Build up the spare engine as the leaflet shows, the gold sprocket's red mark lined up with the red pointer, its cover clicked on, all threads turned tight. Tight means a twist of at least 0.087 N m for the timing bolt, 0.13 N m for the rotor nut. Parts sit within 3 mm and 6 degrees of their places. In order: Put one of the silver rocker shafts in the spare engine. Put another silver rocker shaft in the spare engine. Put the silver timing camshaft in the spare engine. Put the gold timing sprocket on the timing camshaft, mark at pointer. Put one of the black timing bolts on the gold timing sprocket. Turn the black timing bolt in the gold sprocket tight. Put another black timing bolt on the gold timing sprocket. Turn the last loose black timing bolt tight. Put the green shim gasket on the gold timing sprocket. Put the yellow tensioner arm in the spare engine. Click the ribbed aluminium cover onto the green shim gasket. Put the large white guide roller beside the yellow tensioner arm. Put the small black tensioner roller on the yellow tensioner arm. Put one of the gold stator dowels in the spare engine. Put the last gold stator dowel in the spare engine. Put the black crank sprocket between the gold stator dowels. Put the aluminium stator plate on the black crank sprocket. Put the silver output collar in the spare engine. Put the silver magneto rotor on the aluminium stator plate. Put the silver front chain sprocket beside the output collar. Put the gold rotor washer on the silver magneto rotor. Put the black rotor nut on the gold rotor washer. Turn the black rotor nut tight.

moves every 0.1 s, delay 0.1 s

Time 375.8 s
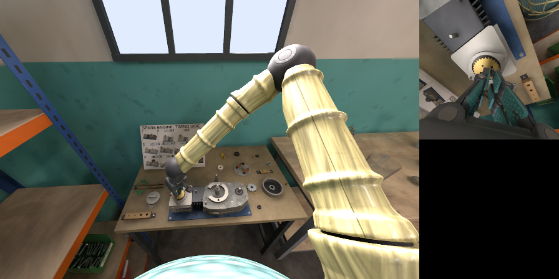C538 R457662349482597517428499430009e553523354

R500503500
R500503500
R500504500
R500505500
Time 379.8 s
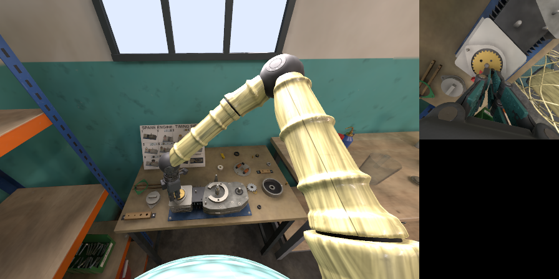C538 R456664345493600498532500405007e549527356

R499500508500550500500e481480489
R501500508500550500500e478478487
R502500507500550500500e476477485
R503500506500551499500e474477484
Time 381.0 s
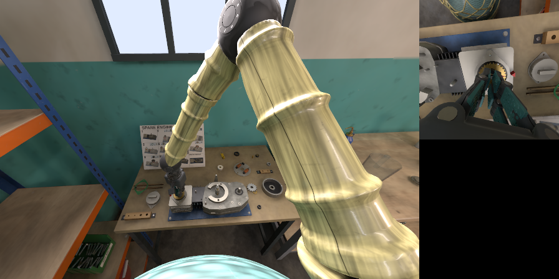C538 R463664351503600506414500552007e514500331

R504500493500544499500
R501500496499520499500
hold
hold
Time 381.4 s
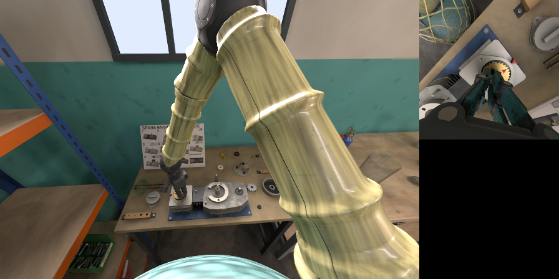C538 R464664349506600504441500581007e508498327

R499500498500500500510
R499500498500500500509
hold
hold
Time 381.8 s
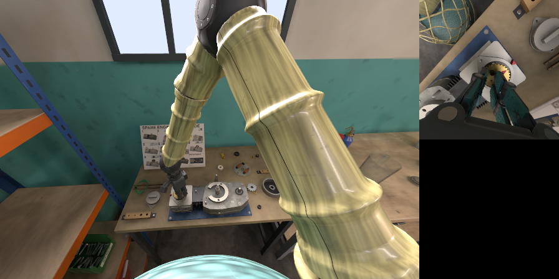C538 R464664349506600504441500581016e508498327

R500500501500494500500
R497499504500472500500
R494498507500451500500e528509521
R492499507500442500500e535513526
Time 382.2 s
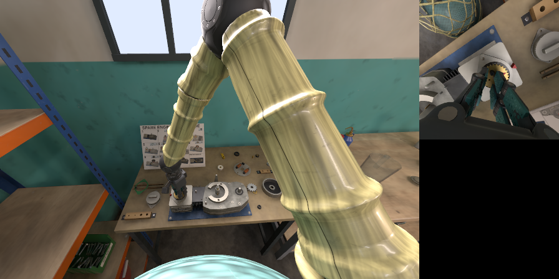C538 R463664351504600506415501552016e514500331

R491500504500441501500e535516526
R490500501500442501500e534518525
R490499498501444500500e533520524
R491500497501445500500e531522523
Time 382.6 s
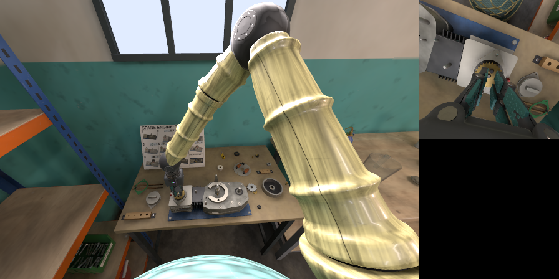C538 R458664351498600506405500468016e529508342

R493501496500446500500e529523521
R494500494500447500500e527524519
R494500492500448500500e526523517
R496500491500449500500e523523515
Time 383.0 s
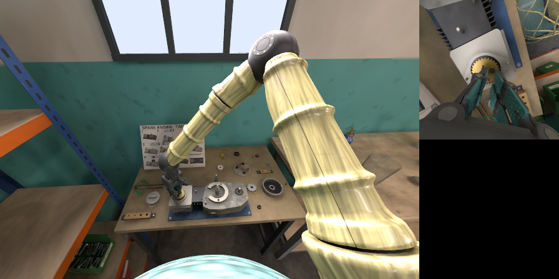C538 R455664349494600503458500409016e541518351

R498501491500450500500e521523514
R500500491500450501500e520521512
R502501491500450501500e518519510
R503501492500451500484e515519509
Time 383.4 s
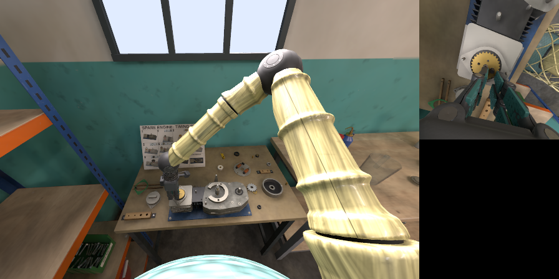C538 R455664345493600498531500405016e549527356

R502501495500466500500e511515507
R501501498500485500500
hold
R499501500500501500500
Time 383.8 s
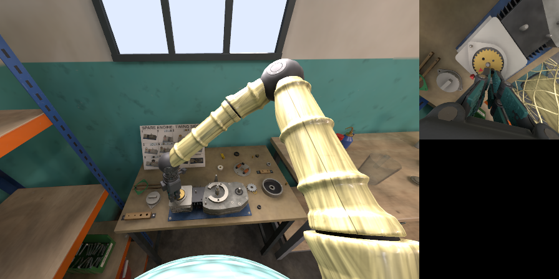C538 R456665343495600496560500420007e552531358

R498501502500516500500
R497501505500535500500e490488494
R498501508500547500500e487484492
R499501509500550500500e483480490
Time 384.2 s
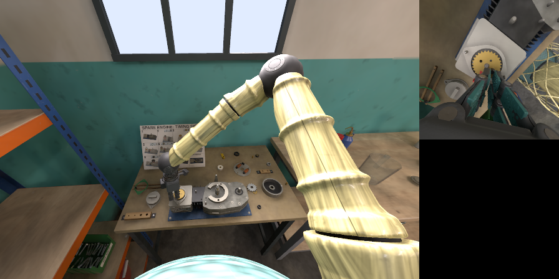C538 R455664345493600498520500402007e548526356

R501501509500550500500e481478488
R502500508500551500500e480478487
R504500508500552500500e477477485
R506500507500552500500e474476483
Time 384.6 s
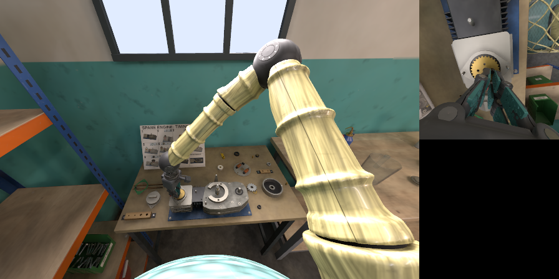C538 R456664349494600503446499416007e540517350

R507500506500553499500e472476481
R509500505500554499500e469477479
R509500503500555499500e468478478
R510500501500556499500e467479477
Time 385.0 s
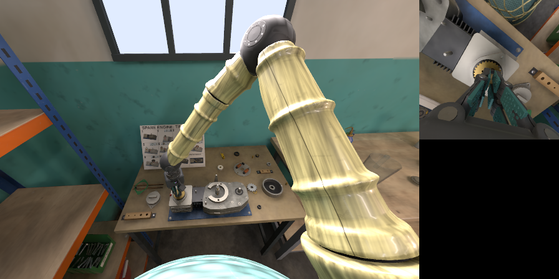C538 R460664351498600506402499481007e528507342

R510500499500558499500e465481475
R510500497500559499500e466483475
R509500494500559499500e468486476
R507500494500550499500
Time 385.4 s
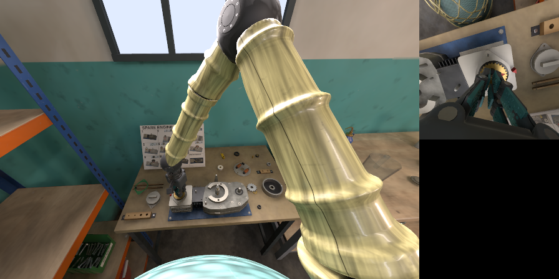C538 R464665350504600505423500564007e514500331

R503500496500527499500
hold
hold
R500500500499500500510
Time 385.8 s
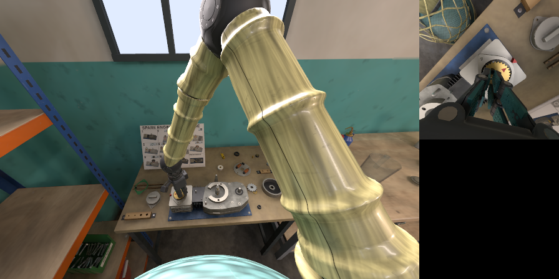C538 R465664349506600504441500581007e510498328

R500500500500500500509
R500500500
hold
R500500500500498500500
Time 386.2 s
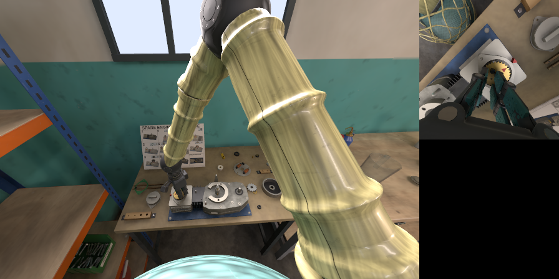C538 R465665349506600504441500581016e510498328

R498499503500480500500
R494499505500457500500e525509518
R492499506500444500500e534514525
R491500504500441500500e535517526
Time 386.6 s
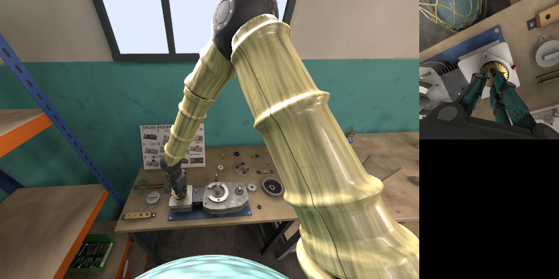C538 R463664351503600506408500539016e519502335

R490500502500441500500e533519525
R490500499500442500500e532521524
R491500497500444501500e531522522
R492500496500446501500e529523521
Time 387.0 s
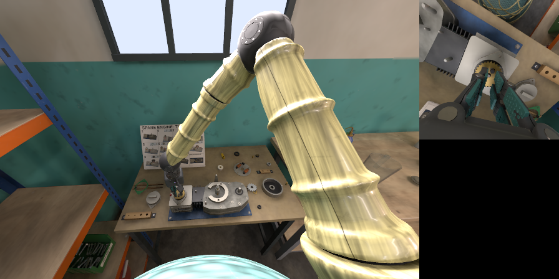C538 R458664351497600506411500454016e533511345

R493500494500447500500e526523519
R494500492501447500500e524523517
R496501492500449501500e523523514
R498500492500450501500e522523513
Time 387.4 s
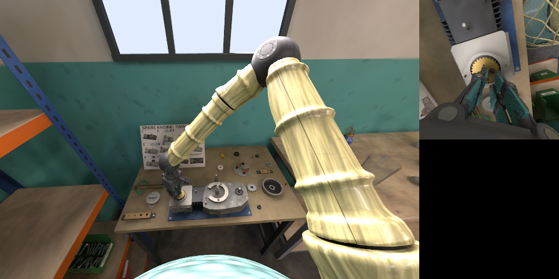C538 R456664348493600502470500405016e544521352

R499500491500450500500e519522512
R501501491500450500500e517521511
R502502492500451500500e514519509
R502501494500460500484e512515507
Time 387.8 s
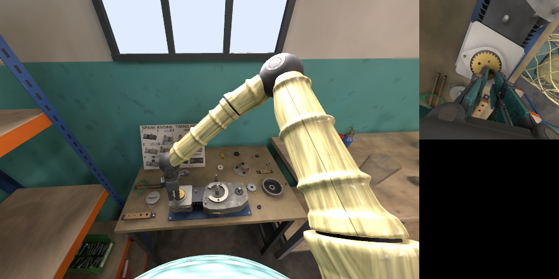C538 R456665344494600496543499410016e551530357

R501501497500479500500e506508504
R500500499
hold
R499500501500510500500
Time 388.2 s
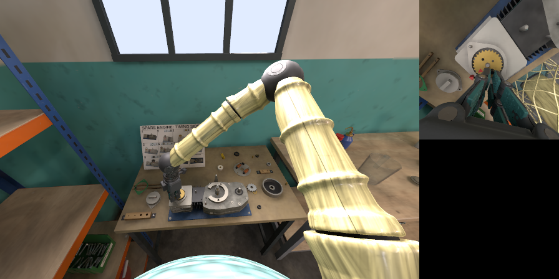C538 R456665344495600495559499419007e553532358

R498500504500529500500e492489495
R497500507500544500500e488485493
R498500508500549500500e485482491
R500500509500550500500e482479489
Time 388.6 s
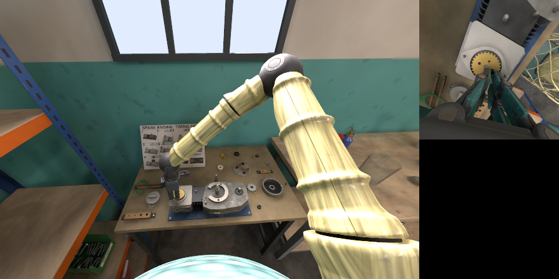C538 R455665346493600499507499400007e548526355

R501500509500550500500e481478488
R503500508500551499500e479478487
R505500507500551499500e476477485
R506500507500551499500e475476483
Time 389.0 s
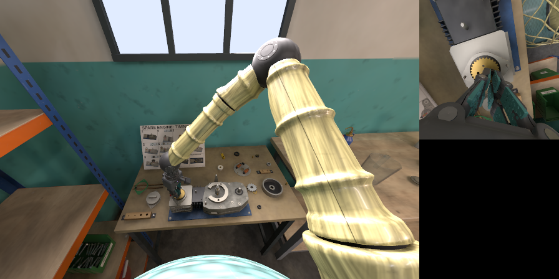C538 R457665350494600503436499424007e539517350

R507500506500552499500e473477481
R509499504501554499500e471477479
R510499502501556499500e469477478
R510500500500557499500
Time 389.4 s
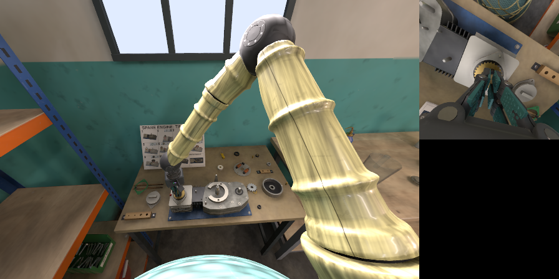C538 R460665351499600506400499494007e528507341

R510500498500558499500
R510500496500559499500e466483474
R508499494500557499500e471487478
R505499496500537499500
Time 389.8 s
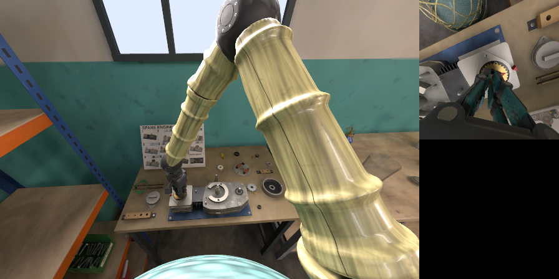C538 R464665350505600505432500573007e514500331

R502499498500514499500
hold
hold
hold
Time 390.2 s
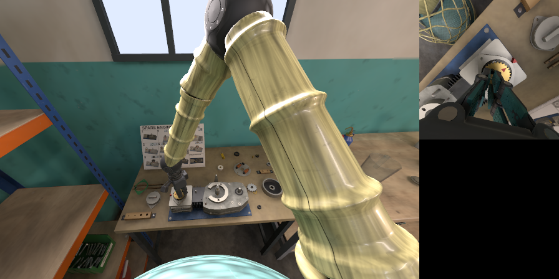C538 R465665349506600504441500581007e512499329

hold
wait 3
R500499499500500500510
R500499499500500500509
hold
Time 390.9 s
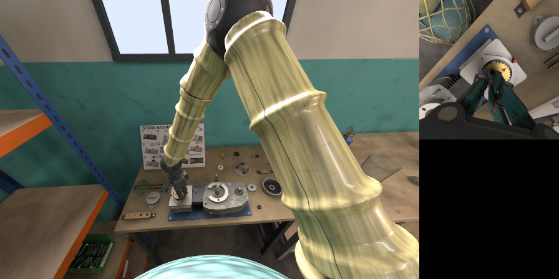C538 R465665349506600504441500581017e512499329

hold
R499499502500489500500
R496498505500465500500e521507515
R493499506500447500500e532513523
